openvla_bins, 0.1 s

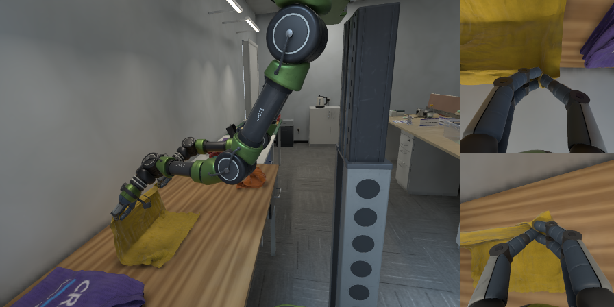R -341 150 1246, -57 79 24, 29 -9 95, 0, tips 0 -6 144, 12 3 146, -12 3 146. L -416 233 963, -52 77 36, -31 22 -92, 0, tips 0 12 144, 12 -2 146, -12 -2 146. Base. Camera 1411, -6 -96 -27

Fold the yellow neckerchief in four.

136 130 126 128 129 121 0 128 128 128 128 128 128 128 128 128 136 130 126 127 129 122 0 128 128 128 128 128 128 128 128 128 128 128 128
